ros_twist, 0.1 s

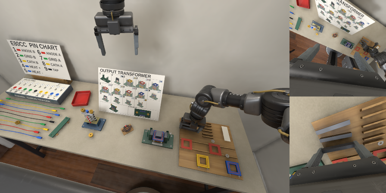R 542 -174 36, -1 0 -100, -8 -100 0, 95. L 539 195 499, 0 0 -100, 24 -97 0, 110. Base. Camera 128 16 737, 65 13 -74, 20 -98 0

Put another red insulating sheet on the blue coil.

right_twist: {linear: {x: 0.000, y: 0.000, z: 0.000}, angular: {x: 0.00, y: 0.00, z: 0.00}}
right_gripper: {position: 0.084}
left_twist: {linear: {x: 0.000, y: 0.000, z: 0.000}, angular: {x: 0.00, y: 0.00, z: 0.00}}
left_gripper: {position: 0.110}
cmd_vel: {linear: {x: 0.000, y: 0.000}, angular: {z: 0.00}}
